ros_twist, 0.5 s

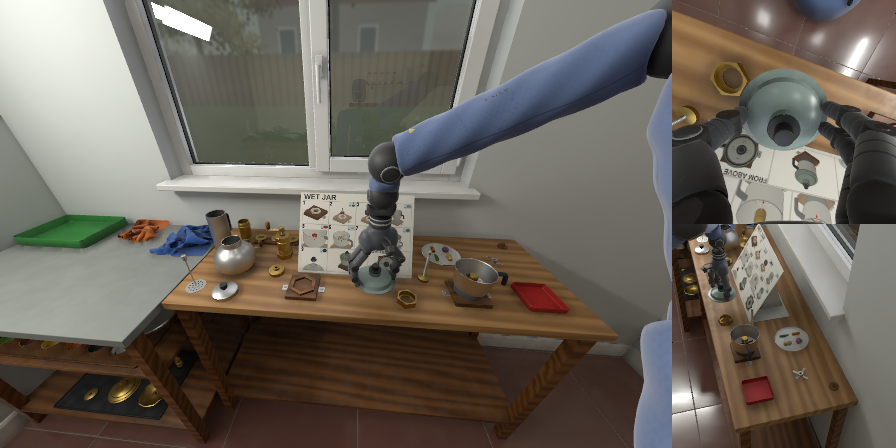R 643 -231 100, -1 -1 -100, 0 100 -1, 94, tips 0 -57 176, 15 59 178, -15 60 178. Base. Camera 145 -22 577, 86 -15 -49, -17 -98 0

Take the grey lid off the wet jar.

twist: {linear: {x: 0.011, y: 0.069, z: -0.117}, angular: {x: 0.00, y: 0.00, z: 0.00}}
gripper: {position: 0.079}
thumb: {thumb_x: 0.000, thumb_y: 0.000, thumb_z: 0.000}
index: {index_x: 0.000, index_y: 0.000, index_z: 0.000}
middle: {middle_x: 0.000, middle_y: 0.000, middle_z: 0.000}
cmd_vel: {linear: {x: 0.000, y: 0.000}, angular: {z: 0.000}}
